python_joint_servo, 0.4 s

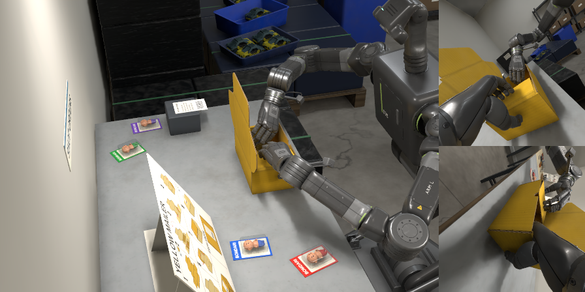R joints 61 59 -52 124 69 -57 -43, 489 -166 23, 57 -6 -82, 3 100 -5, 5, tips 17 36 123, 21 56 124, 4 57 123, -13 57 122, -27 58 109. L joints 69 45 -54 104 114 -53 -45, 479 48 82, 4 -50 -87, -7 86 -50, 55, tips 15 -14 124, 21 -83 125, 4 -84 125, -13 -80 122, -27 -82 109. Torso joints 170. Base. Camera 842 1309 1085, -12 -81 -58, -98 18 -5
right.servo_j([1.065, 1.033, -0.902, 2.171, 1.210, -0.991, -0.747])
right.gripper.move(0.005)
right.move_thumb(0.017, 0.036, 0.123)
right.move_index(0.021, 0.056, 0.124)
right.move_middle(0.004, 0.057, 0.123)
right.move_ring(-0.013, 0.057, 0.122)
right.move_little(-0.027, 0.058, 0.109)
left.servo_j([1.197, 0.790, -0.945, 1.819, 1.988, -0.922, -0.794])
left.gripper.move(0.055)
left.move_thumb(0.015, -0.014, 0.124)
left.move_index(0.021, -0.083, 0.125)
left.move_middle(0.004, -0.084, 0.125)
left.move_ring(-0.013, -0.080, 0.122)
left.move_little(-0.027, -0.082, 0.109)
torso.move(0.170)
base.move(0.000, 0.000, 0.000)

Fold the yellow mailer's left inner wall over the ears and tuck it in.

right.servo_j([1.054, 1.041, -0.902, 2.171, 1.204, -0.970, -0.761])
right.gripper.move(0.000)
right.move_thumb(0.018, 0.053, 0.117)
right.move_index(0.020, 0.049, 0.121)
right.move_middle(0.004, 0.055, 0.122)
right.move_ring(-0.013, 0.055, 0.121)
left.servo_j([1.395, 0.731, -1.120, 1.812, 1.780, -1.063, -0.561])
left.gripper.move(0.042)
left.move_thumb(0.015, -0.020, 0.124)
left.move_index(0.021, -0.077, 0.125)
left.move_middle(0.004, -0.077, 0.125)
left.move_ring(-0.013, -0.075, 0.122)
left.move_little(-0.027, -0.077, 0.109)
torso.move(0.168)
